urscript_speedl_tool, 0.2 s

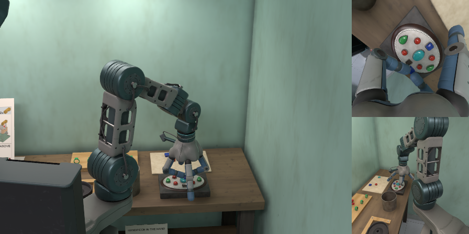R 40 898 1448, 1 100 0, 99 -1 13, 7, tips 0 -13 128, 114 0 146, 0 13 127, -114 0 146. Base. Camera 951, 0 42 91, 100 -1 0

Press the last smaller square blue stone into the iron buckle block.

speedl(in_tool([-0.008, -0.013, 0.037, -0.02, 0.01, 0.15]), a=5)
rq_move(248)
set_thumb([0.000, -0.005, -0.001])
set_index([0.000, 0.000, 0.000])
set_middle([0.000, 0.000, 0.000])
set_ring([0.000, 0.000, 0.000])
set_base([0.000, 0.000, 0.00])
